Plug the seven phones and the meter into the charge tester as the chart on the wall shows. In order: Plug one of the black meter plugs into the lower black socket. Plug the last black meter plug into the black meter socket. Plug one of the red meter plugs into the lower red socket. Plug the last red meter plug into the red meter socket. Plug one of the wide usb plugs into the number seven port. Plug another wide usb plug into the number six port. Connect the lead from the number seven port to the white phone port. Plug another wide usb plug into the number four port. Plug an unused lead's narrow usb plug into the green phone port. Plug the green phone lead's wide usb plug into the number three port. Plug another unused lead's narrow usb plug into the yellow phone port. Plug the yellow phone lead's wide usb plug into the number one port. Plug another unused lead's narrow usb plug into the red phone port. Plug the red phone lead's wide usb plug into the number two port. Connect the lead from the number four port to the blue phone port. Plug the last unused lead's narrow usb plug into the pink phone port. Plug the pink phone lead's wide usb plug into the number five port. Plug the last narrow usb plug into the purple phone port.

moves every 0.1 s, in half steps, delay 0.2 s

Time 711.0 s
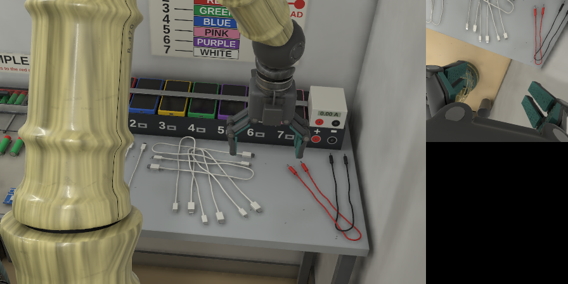C541 R533673446499600500600501498112e478524388

hold
B500500503
B500500512
B500500525
R497500502 B500500538
R495500503 B500500548
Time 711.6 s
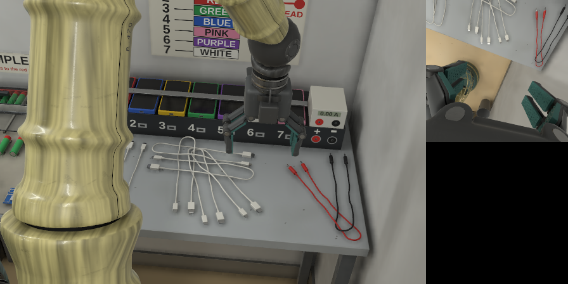C541 R528673450499600500600501501112e476524390

B500500558
R496498500 B500500566
B500500571
B500500576
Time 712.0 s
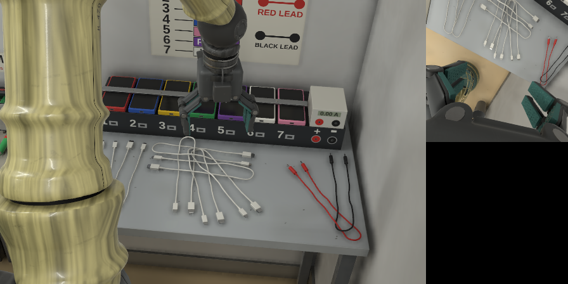C541 R501673467499600500598501518112e460524399

B500500578
B500500576
B500500574
B500500570
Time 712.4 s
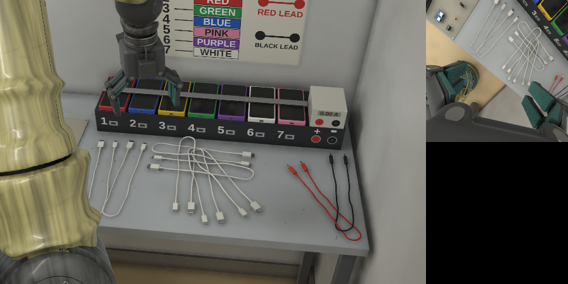C541 R462673482499600499592501540112e437524407

B500500563
B500500554
B500500543
R504500500 B500500532
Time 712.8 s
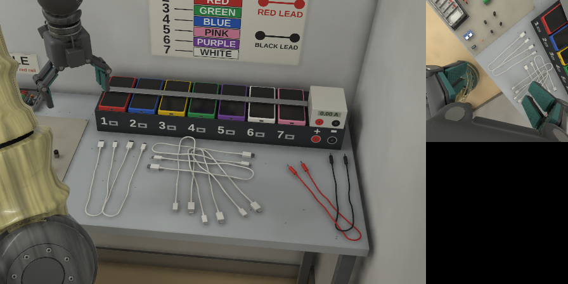C541 R427673487500600499582501557112e417524408

B500500520
hold
R504498500 B507500501
B517500499
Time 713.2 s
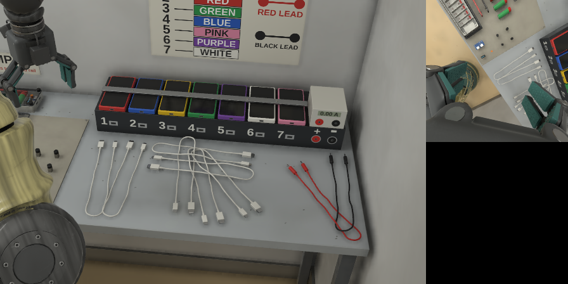C541 R415673487500600499578501562112e410524408

B528500499
B538500499
R495502503 B547500500
B554500500
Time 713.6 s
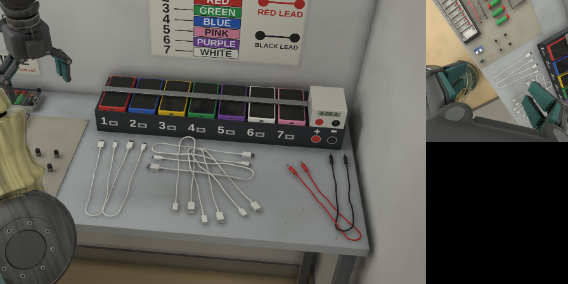C541 R409673496499600500579501562112e404524417

B559500499
B563500500
B564500500
B563500500
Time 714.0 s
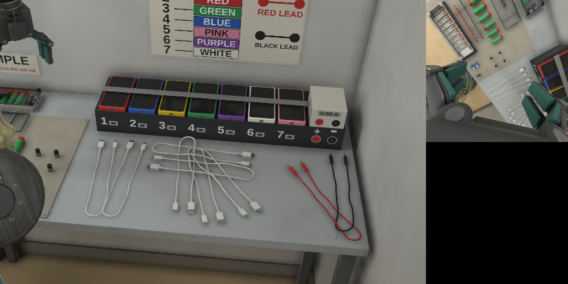C541 R393673516499600499579501562112e388524437

B560500500
B554500500
B547500500
B539500500
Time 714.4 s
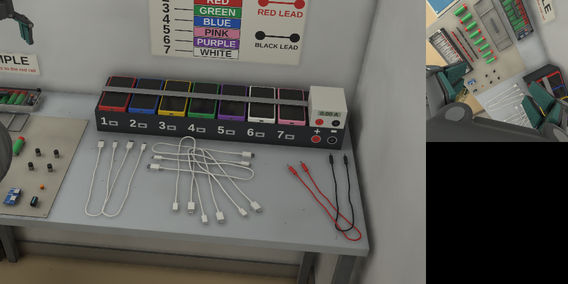C541 R377673536500600499579501562112e373524457

B528500500
B517500500
B507500499
B501500494
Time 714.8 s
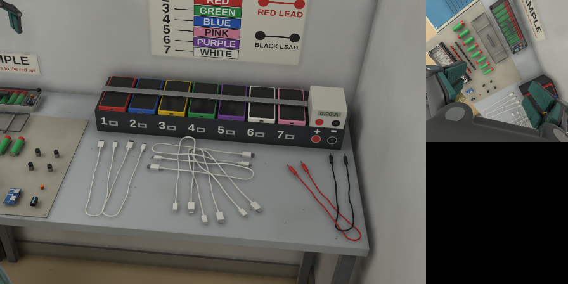C541 R370674547500600499579501562112e365524467

B499500486
B499500476
R503502501 B499500466
B499500457
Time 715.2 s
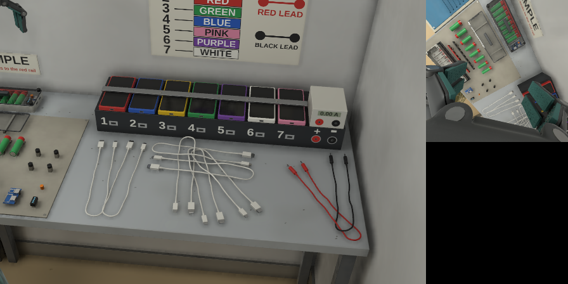C541 R377673546500600499581501559112e369524468

R503498498 B500500450
B500500442
B500500435
R502500499 B500500430
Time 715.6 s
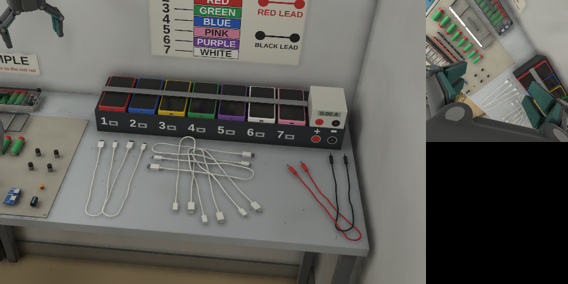C541 R404673543499600499589501546112e384524467

B500500426
B500500422
B500500420
B500500419
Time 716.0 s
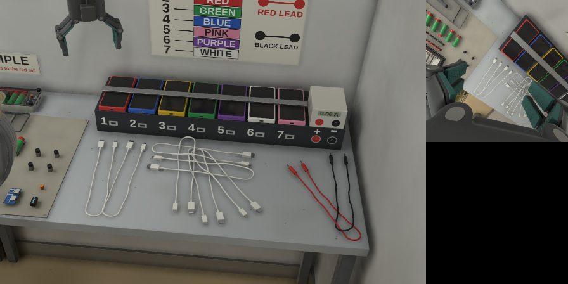C541 R444673531499600500597501525112e407524461

B500500419
B500500420
R499498498 B500500422
B500500424
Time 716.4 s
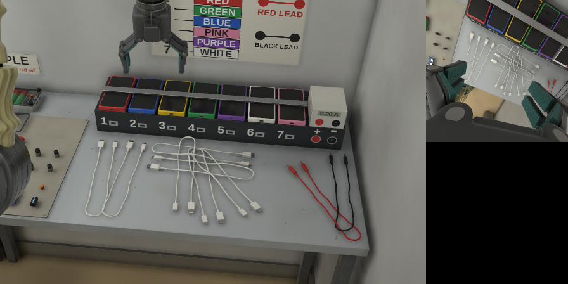C541 R482673509499600500600501501112e430524449

B500500429
B500500435
B500500441
R497500502 B500500448
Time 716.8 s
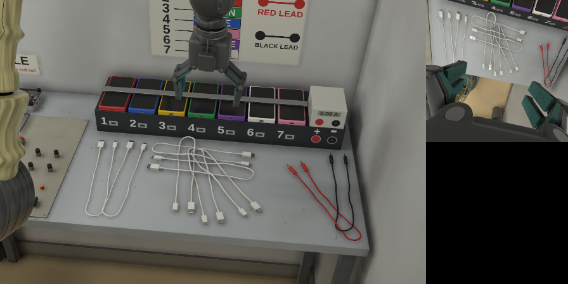C541 R511673481499600500598501480112e447524435

B500500457
B500500465
B500500474
R497498502 B500500483
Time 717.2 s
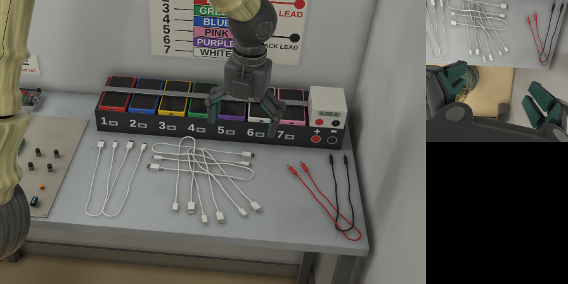C541 R525673461499600500594501467112e456524424

R496498505
R498500504
hold
hold
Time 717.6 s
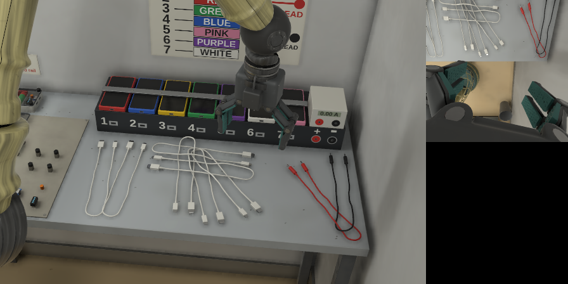C541 R528673457499600500593501464112e458524421

hold
R509504511500498500460
R520510528500496500460
R538520549500494500460
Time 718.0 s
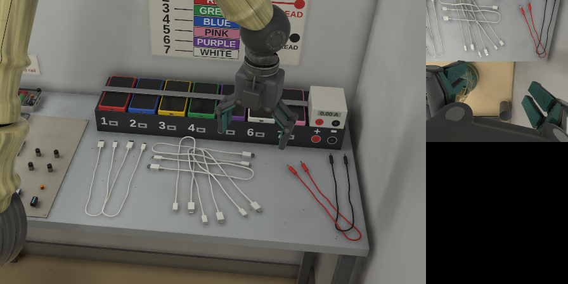C541 R529674458499600500593501464112e458525422

R554528567500490500460
R564534580500488500460
R569536587500486500471e556562555
R571536590502486499500e554566556
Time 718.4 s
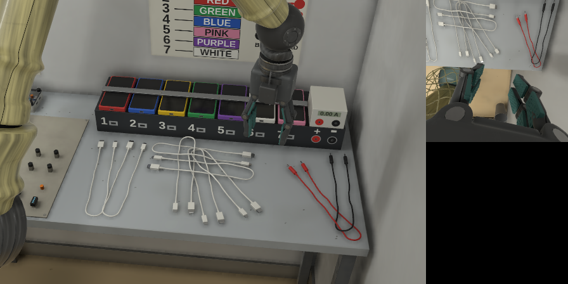C541 R539679471499600500596501471047e468533430

R571536590502488499500
R573536589502488499500
R571538587502486499500
R571538590502486499500
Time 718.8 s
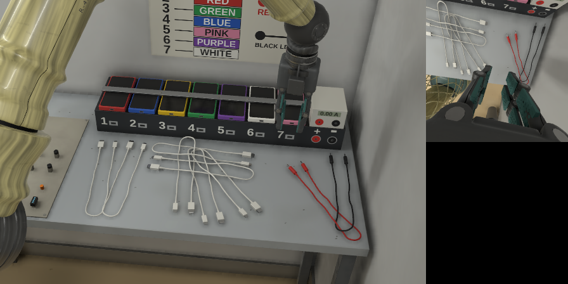C541 R555687491498600499598501480032e481549442

R570536588501488497500
R565534584501488497500e543588539
R558530577502488499500e539584532
R544522555503492498500e533564522
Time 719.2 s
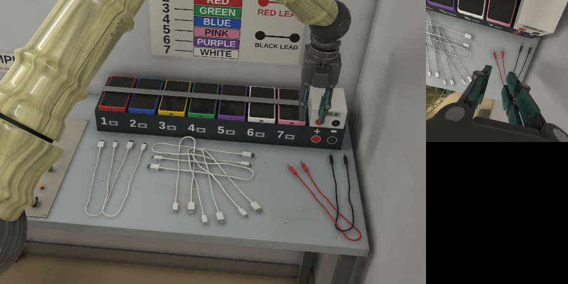C541 R570695509499600498599501490032e492568451

R529514534503494498500e522540512
R511504517
hold
hold
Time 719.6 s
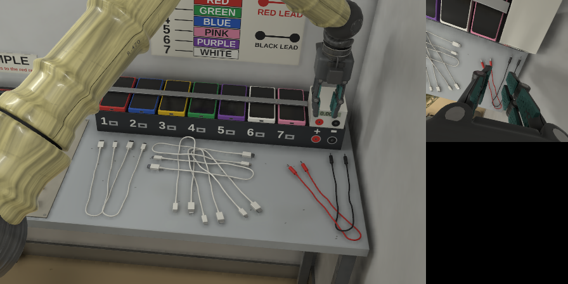C541 R577699518499600499600501495032e497578454

hold
hold
hold
R500498500
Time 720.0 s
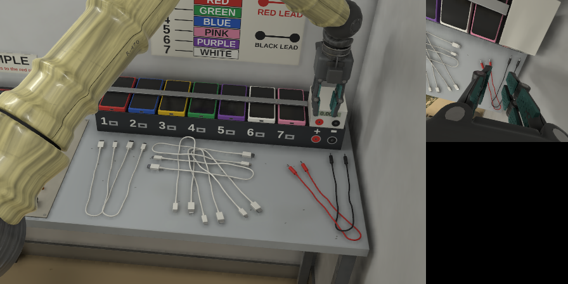C541 R577699518499600500600501495032e497578454

hold
hold
hold
R502510499
R506522498
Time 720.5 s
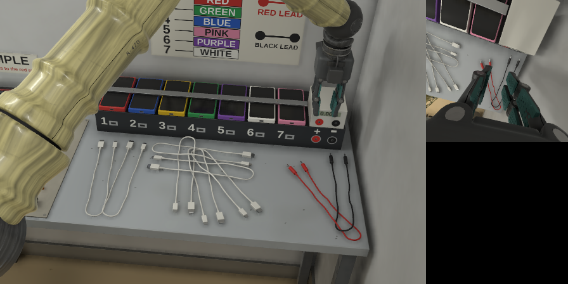C541 R577699518499600500600501495032e497578454

R513542499
R521560499
R524574497
R527576497502500499500
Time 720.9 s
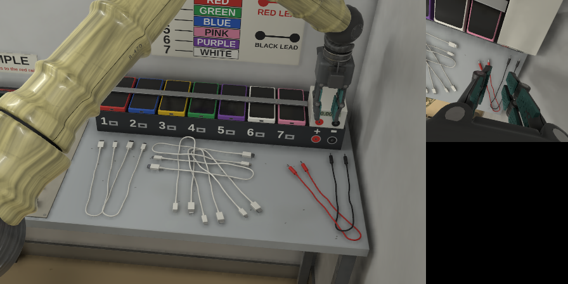C541 R579705518499600500600501495032e500584455

R525578498
R525578498
R523574500502500499500
R522566498e518558503
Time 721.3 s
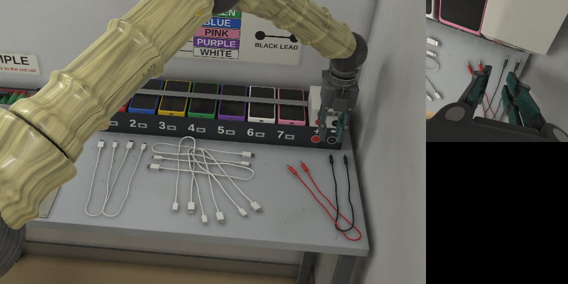C541 R585722517499600500600501495032e507599456

R515548498503500498500e512542504
R508528497
R503510498
R500502500
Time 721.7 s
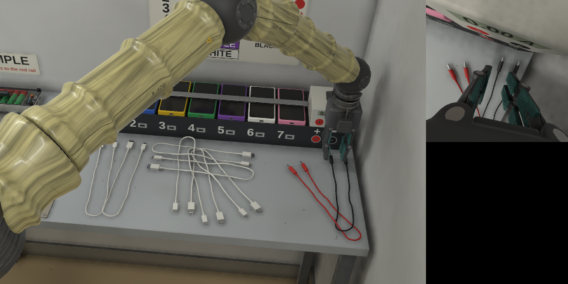C541 R589735517500600501600500494032e510608457

hold
hold
R497508502500500500493
R497516502500500500487
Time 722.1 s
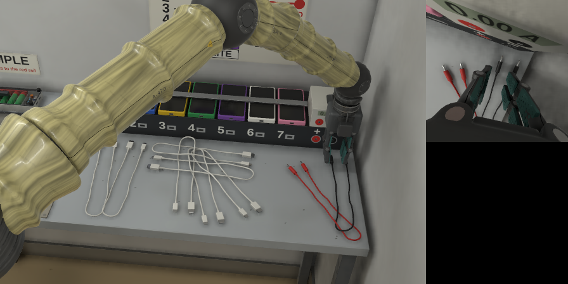C541 R590736517500600501600500494032e511609457

R496528500
R497532502
R497528499
R500516500
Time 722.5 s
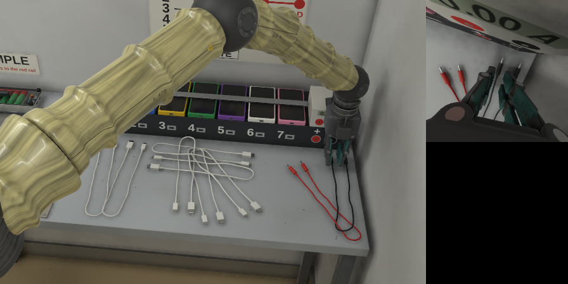C541 R589741517500600501600500494019e511613458

hold
R497502499500500500481
hold
hold
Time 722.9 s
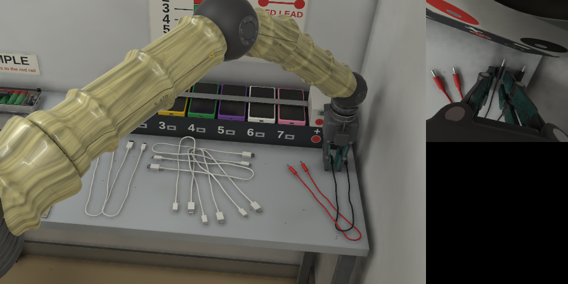C541 R589744517500600501600500494019e511615458

hold
hold
hold
R500490500500502500500
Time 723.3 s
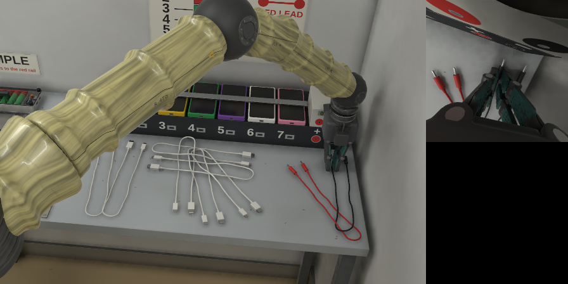C541 R589744517500600501600500495008e511615458

R498478501
R499468506500502500500
R498464508
R497476511498502501500
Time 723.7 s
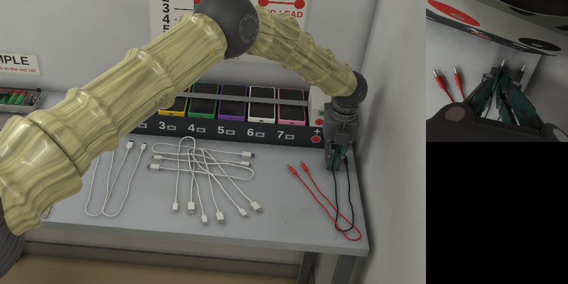C541 R589741518500600502600500494008e511612457

R500490512
hold
hold
hold
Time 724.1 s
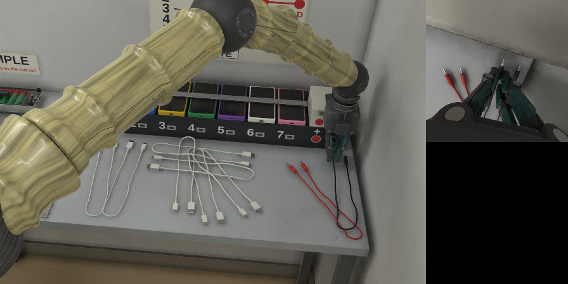C541 R589737520499600501600501492008e510612458

hold
hold
R498498501
hold
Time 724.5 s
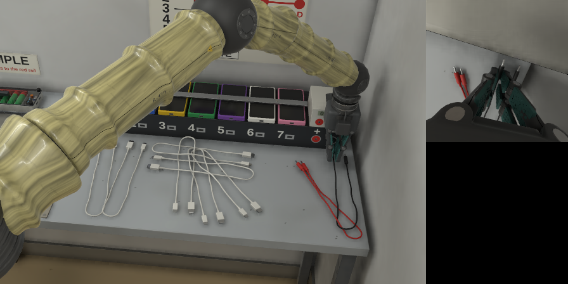C541 R589737520499600501600501492008e511612458

hold
hold
hold
hold
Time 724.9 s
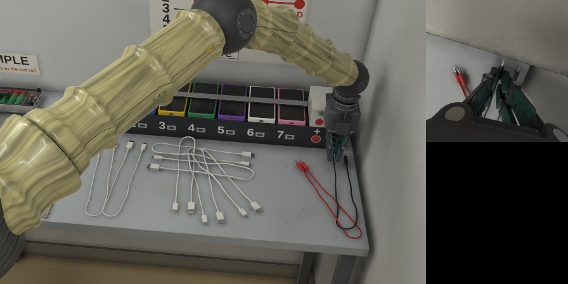C541 R589737520499600501600501492008e510612458

hold
hold
hold
hold
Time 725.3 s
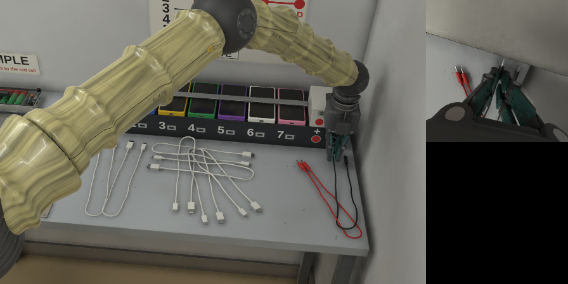C541 R589737520499600501600501492008e510612458

hold
hold
hold
hold
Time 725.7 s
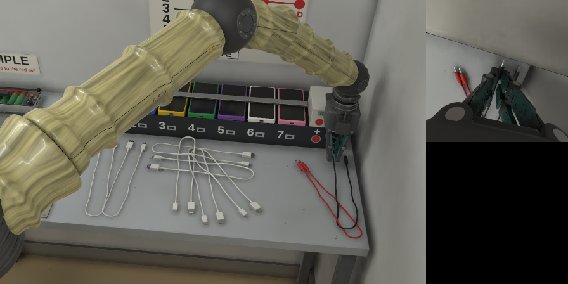C541 R589737520499600501600501492008e510612458

hold
hold
hold
hold
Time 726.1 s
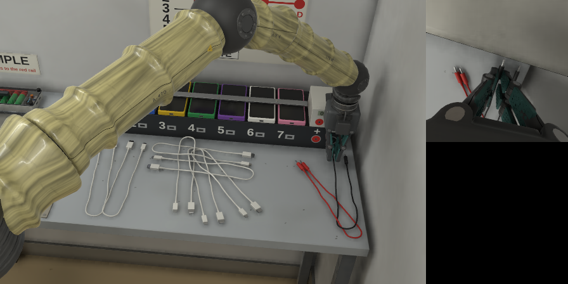C541 R589737520499600501600501492008e510612458

hold
hold
hold
hold
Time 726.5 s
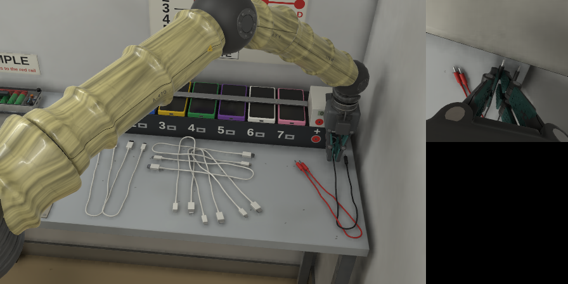C541 R589737520499600501600501492008e510612458

hold
hold
hold
hold
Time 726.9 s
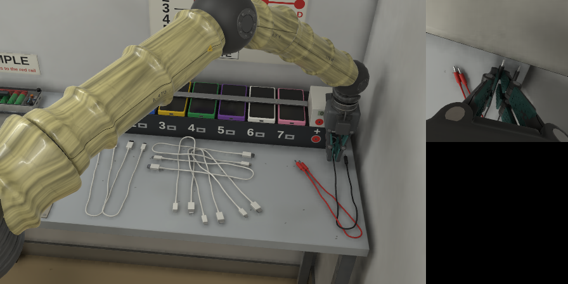C541 R589737520499600501600501492008e510612458

hold
hold
hold
hold
